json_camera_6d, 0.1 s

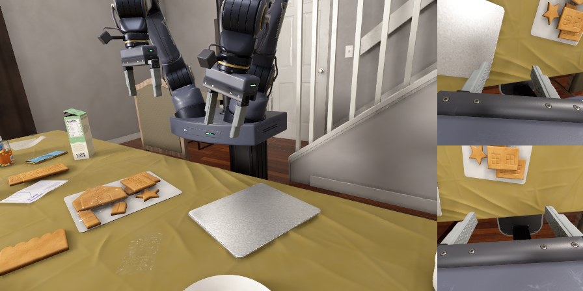R -212 -153 738, 7 95 29, -77 -13 62, 110. L 7 -45 572, -18 88 44, -72 -42 56, 68. Camera 312, -7 -95 -29
{"right": {"position": [-0.212, -0.153, 0.738], "rotation": [-0.634, 0.270, -0.725, -0.770, -0.131, 0.624], "gripper": 0.110}, "left": {"position": [0.007, -0.045, 0.572], "rotation": [-0.675, 0.213, -0.706, -0.716, -0.418, 0.558], "gripper": 0.068}}

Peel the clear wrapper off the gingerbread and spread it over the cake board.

{"right": {"position": [-0.212, -0.153, 0.738], "rotation": [-0.634, 0.270, -0.725, -0.770, -0.131, 0.625], "gripper": 0.110}, "left": {"position": [-0.048, -0.006, 0.554], "rotation": [-0.682, 0.179, -0.709, -0.672, -0.537, 0.511], "gripper": 0.059}}
